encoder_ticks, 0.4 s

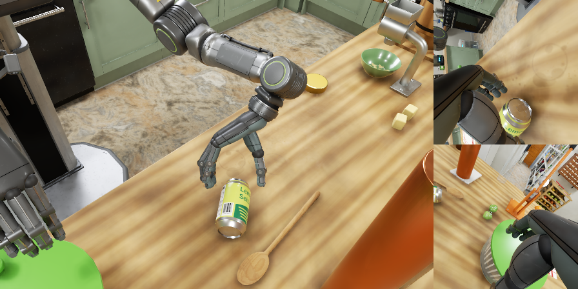R joints 47 -1 107 -5 -116 11, 698 -130 1125, 0 0 -100, 100 0 0, 114, tips 18 -13 147, 25 124 148, 5 125 149, -15 125 145, -33 123 122. L joints 55 21 47 60 -101 -149, 804 231 974, 51 -34 -79, 77 59 24, 95, tips 18 0 148, 25 -112 149, 5 -112 149, -15 -111 145, -33 -111 128. Torso joints 826. Camera 1086 -124 1603, -46 47 -75, 68 73 4
2588,2035,3271,1990,728,2175,114,18,-13,147,25,124,148,5,125,149,-15,125,145,-33,123,122,2669,2284,2584,2726,898,353,95,18,0,148,25,-112,149,5,-112,149,-15,-111,145,-33,-111,128,826

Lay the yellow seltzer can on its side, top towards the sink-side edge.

2588,2035,3272,1991,728,2175,114,18,-13,147,25,124,148,5,125,149,-15,125,145,-33,123,122,2717,2256,2441,2689,968,269,83,18,-5,148,25,-107,149,5,-105,149,-15,-105,145,-33,-108,129,826
